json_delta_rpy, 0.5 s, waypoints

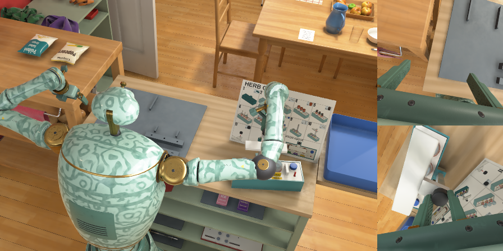R 442 -521 237, 0 1 -100, 63 78 1, 29. L 362 332 227, 44 -1 -90, 0 -100 1, 110. Base. Camera -713 -537 1391, 67 20 -72, 31 -95 2

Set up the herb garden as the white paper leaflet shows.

{"right": {"position": {"x": -0.9, "y": -0.2, "z": 0.5}, "rotation": {"roll": 0.4, "pitch": -0.3, "yaw": -0.3}, "grip": 0.35}, "left": {"position": {"x": 0.3, "y": 0.1, "z": -0.2}}, "base": {"forward": 0.0, "left": -0.1, "turn_left": 0.0}}
